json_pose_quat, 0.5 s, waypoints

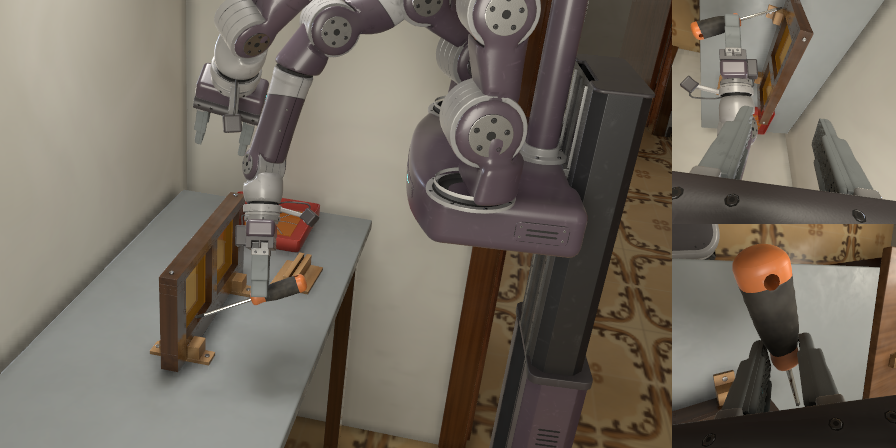R 387 63 189, -10 50 -86, -8 86 51, 27. L 439 148 499, 23 -44 -87, 97 9 21, 55. Base. Camera 174 1267 928, 7 -90 -44, -99 -11 8
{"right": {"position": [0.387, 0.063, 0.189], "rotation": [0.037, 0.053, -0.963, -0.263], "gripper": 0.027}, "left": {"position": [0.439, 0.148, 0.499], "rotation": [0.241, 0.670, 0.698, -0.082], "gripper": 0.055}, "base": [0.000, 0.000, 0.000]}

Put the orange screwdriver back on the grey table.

{"right": {"position": [0.377, 0.121, 0.086], "rotation": [-0.042, 0.512, -0.840, -0.175], "gripper": 0.000}, "left": {"rotation": [0.239, 0.671, 0.697, -0.081]}}
